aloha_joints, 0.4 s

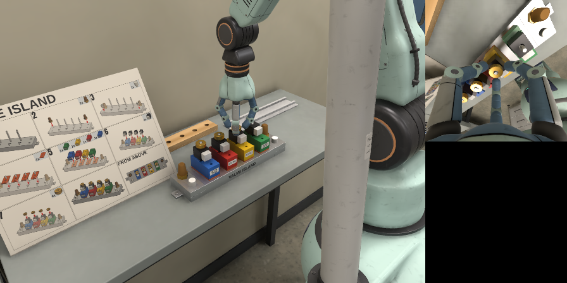R joints 0 10 127 0 36 165, 358 2 115, 0 0 -100, -97 -26 0, 34, tips 0 -25 146, 22 12 147, -21 12 146. Torso joints 280. Base. Camera -241 555 586, 66 -52 -54, -63 -78 -3
[-0.005, 0.168, 2.208, 0.000, 0.633, 2.884, 0.24, 0.000, -0.025, 0.146, 0.022, 0.012, 0.147, -0.021, 0.012, 0.146, 0.280, 0.000, 0.000, 0.000]

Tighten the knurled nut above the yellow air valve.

[-0.001, 0.172, 2.205, 0.014, 0.632, 2.203, 0.24, 0.000, -0.025, 0.147, 0.022, 0.013, 0.147, -0.021, 0.012, 0.146, 0.280, 0.000, 0.000, 0.000]
